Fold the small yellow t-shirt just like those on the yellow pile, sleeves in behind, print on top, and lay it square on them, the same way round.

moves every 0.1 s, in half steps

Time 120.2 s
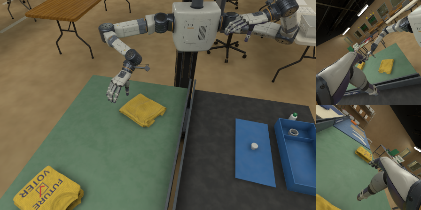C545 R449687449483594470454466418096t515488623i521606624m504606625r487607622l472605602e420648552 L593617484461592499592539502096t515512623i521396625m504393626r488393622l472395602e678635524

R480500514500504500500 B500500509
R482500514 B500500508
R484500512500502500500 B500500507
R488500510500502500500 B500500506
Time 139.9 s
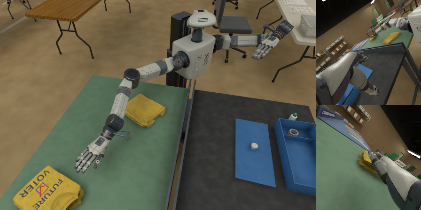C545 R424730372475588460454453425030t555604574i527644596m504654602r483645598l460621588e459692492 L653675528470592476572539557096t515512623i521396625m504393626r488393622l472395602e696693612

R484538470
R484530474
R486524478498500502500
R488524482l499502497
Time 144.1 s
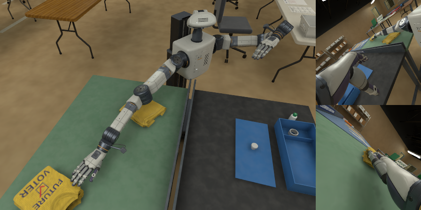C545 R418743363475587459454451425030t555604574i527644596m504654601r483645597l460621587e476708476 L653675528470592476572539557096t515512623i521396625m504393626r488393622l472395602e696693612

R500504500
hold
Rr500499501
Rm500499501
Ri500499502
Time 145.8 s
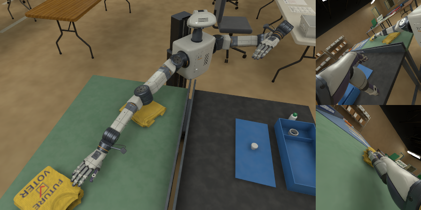C545 R418743363474587458455451426030t555604574i527644596m504654601r482645597l460622587e477708475 L653675528470592476572539557096t515512623i521396625m504393626r488393622l472395602e696693612

R500508502r500498503
R502510502i500497503l500502497
R500510502r500498503
Rm500498503
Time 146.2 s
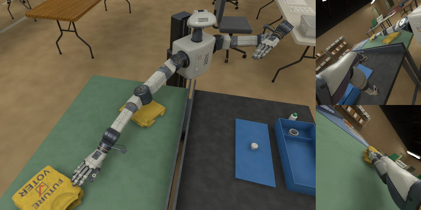C545 R418744363474587458455450426030t555604574i527643597m505654601r482645597l461622587e476709476 L653675528470592475572539557096t515512623i521396625m504393626r488393622l472395602e696693612

R500508500r500498502
Rr500499501
Rm499498502r500498502
Ri499498503r500497503
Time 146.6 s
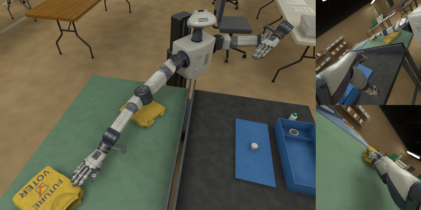C545 R418744363474587458455450426030t555604574i527644596m504654601r482646597l461622587e477709475 L653675528470592475572539557096t515512623i521396625m504393626r488393622l472395602e696693612

hold
R502508500m500498501
R502512500i500498502m500498502
R500514500i500497502m500497503r500497503
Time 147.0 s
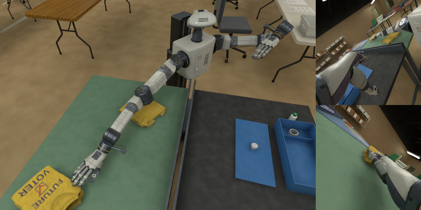C545 R418744363474587458455450426030t555604574i527644597m504654601r482645597l461622587e477709475 L653675528470592475572539557096t515512623i521396625m504393626r488393622l472395602e696693612

R500516500i500498502
R502518500r500497504
R500520502i499497503m500496504r500496505e516500490
R500518502i500497503e516498490
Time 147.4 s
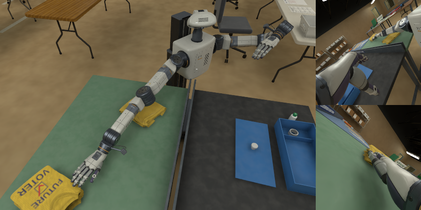C545 R418745363473586457455449426030t555604574i527644596m504655600r482647595l461622587e480709473 L653675528470592475572539557096t515512623i521396625m504393626r488393622l472395602e696693612

Re508498494
Ri499497503r499494506
Rr500494507
Ri499497504m499495506
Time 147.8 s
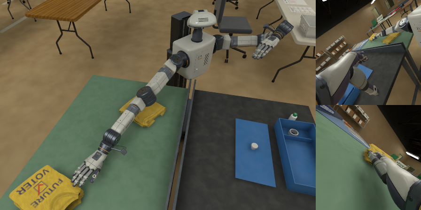C545 R418745363473586456456449427029t555604574i526643597m504654600r482646596l461622587e481709473 L653675528470592475572539557096t515512623i521396625m504393626r488393622l472395602e696693611

Ri500497504r500494507
Ri500497503e486504510
R502516506i500498502m500495506e468510520
Ri500499501m500495506r500494507e466504525
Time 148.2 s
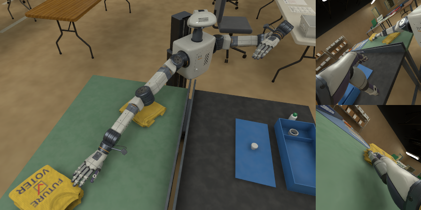C545 R418745363473586456456449427029t555604574i527642598m504654601r482646596l461622587e479710474 L653675528470592475572539557096t515512623i521396625m504393626r488393622l472395602e696693612

R504514508i500499502
hold
R506514508i500499501m499494507r499494506
R504514506506502494500m499493508
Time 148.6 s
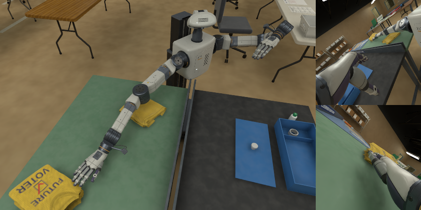C545 R419746364473586457456449426030t555604574i527643598m505655600r482647596l461622586e473709478 L653675528470592475572539557096t515512623i521396625m504393626r488393622l472395602e696693611

R504514508
R504514506m499493508r499492509
R504514506r499491509
hold
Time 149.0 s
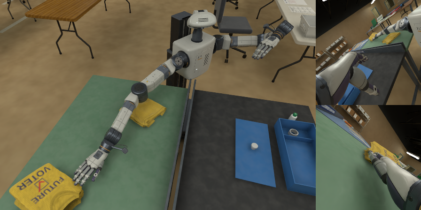C545 R419746365473586457456450426030t555604574i527642598m505655600r482646596l461622586e470708480 L653675528470592475572539557096t515512623i521396625m504393626r488393622l472395602e696693611

R504514504i500501499r499491509
Rm499493508
Rl499501498
Rr499491509
Rm499493507
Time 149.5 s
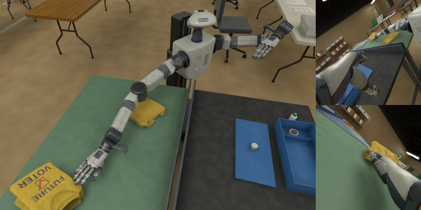C545 R419746365473586457455450426030t555604574i527643597m504655601r482645597l460622587e469708481 L653675528470592475572539557096t515512623i521396625m504393626r488393622l472395602e696693611

hold
Rm499493507r500491509
Rm500491509
Rr500491510
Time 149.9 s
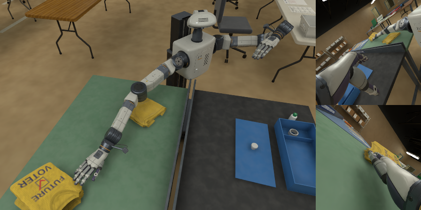C545 R419745365473586457455449426030t555604574i527643597m504654601r482645597l460621587e469708481 L653675528470592475572539557096t515512623i521396625m504393626r488393622l472395602e696693611

R502514500m500491509
R500514498m499491509
R502512498r499492508
R502512498
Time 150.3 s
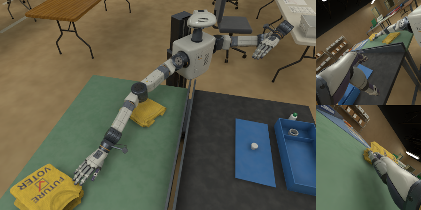C545 R419745365473586457455449426029t555604574i527643597m505653602r483644599l460621587e470708480 L653675528470592475572539557096t515512623i521396625m504393626r488393622l472395602e696693611

R502510498
R502508498
R500508500
R500508500r500493506
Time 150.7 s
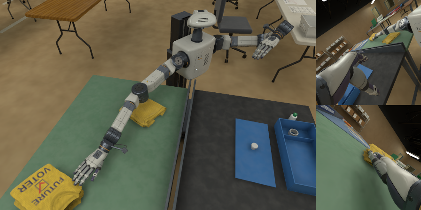C545 R419744364473586457455450426028t555604574i527643597m504651605r482642601l460621587e471708479 L653675528470592475572539557096t515512623i521396625m504393626r488393622l472395602e696693611

R502508500
R502506500
R500504500m500496504r500496503
R500504498r500498502
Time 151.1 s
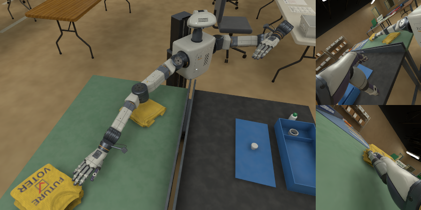C545 R419743364473587458455450426027t555604574i527643597m504649606r482641602l460621587e472708479 L653675528470592475572539557096t515512623i521396625m504393626r488393622l472395602e696693611

R502504498m500497503r500499501
R502502500m500498502r500499501
R502502500m500498502r500499501
R502500500m500499502
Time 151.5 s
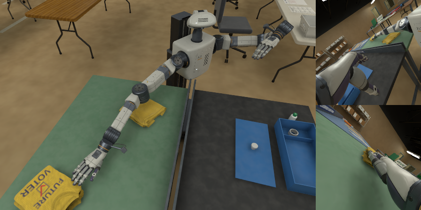C545 R419743364474587458454451426028t555604574i527643597m504650605r482642600l460621587e473708478 L653675528470592476572539557096t515512623i521396625m504393626r488393622l472395602e696693611

R502498500m500499502r501500501
R502496502m501500501r501500501
R500496502m501499501
R500496502r500501499
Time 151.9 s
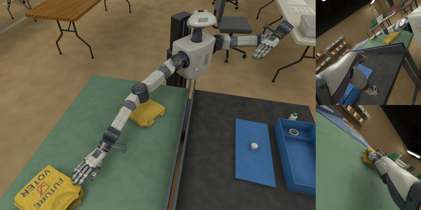C545 R419742364474588459454452426028t555604574i527643597m504651605r482643600l460622587e472707479 L653675528470592476572539557096t515512623i521396625m504393626r488393622l472395602e696693611

R502496500m500503497r500502497
R502494500
R502494502m500502497
R500494502
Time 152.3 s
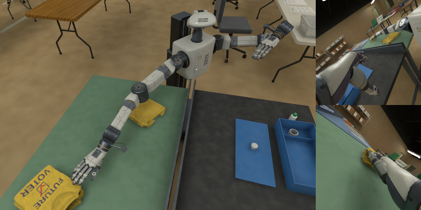C545 R419741364475588459454452425029t555604574i527643597m504653602r482644598l460622587e471707479 L653675528470592476572539557096t515512623i521396625m504393626r488393622l472395602e696693611

R500496502
Rl500502497
hold
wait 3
R500498500
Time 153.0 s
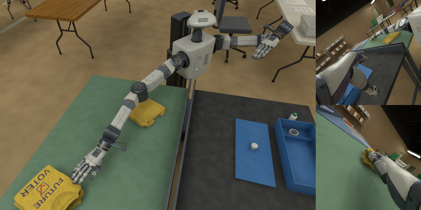C545 R419740364475588459454452425029t555604574i527643597m504653602r482645597l461622587e471706480 L653675528470592476572539557096t515512623i521396625m504393626r488393622l472395602e696693611

hold
hold
hold
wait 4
R498500500
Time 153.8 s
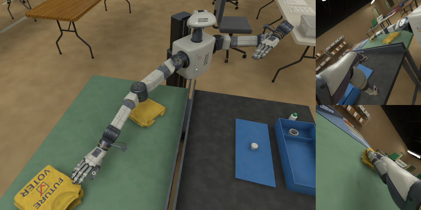C545 R419740365475588459454452425029t555604574i527643597m504653602r482645597l461622587e471706480 L653675528470592476572539557096t515512623i521396625m504393626r488393622l472395602e696693611

R492500502
R484500506498500500500
R474502510498502502500
R468502512498504502500
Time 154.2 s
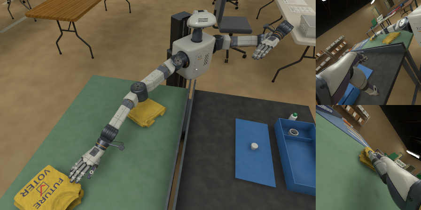C545 R415740366474587459454451426029t555604574i527643597m504653602r482645597l461622587e470706480 L653675528470592476572539557096t515512623i521396625m504393626r488393622l472395602e696693611

R468506510496504502500
R472508510496502502500
R478510508496502502500
R486510504496502502500
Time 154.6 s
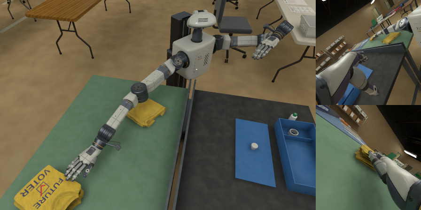C545 R410742368472586457453448429029t555604574i527643597m504653602r482645597l460622587e471707480 L653675528470592476572539557096t515512623i521396625m504393626r488393622l472395602e696693611

R492514498498502502500
R496516496
R502512496
hold
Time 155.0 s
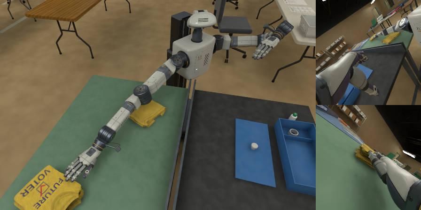C545 R409744367471585456453447429030t555604574i527644596m504654601r482645597l460622587e475709476 L653675528470592476572539557096t515512623i521396625m504393626r488393622l472395602e696693611

R500504500
Rr500499501
hold
Rr500499502
R500504500i500499502
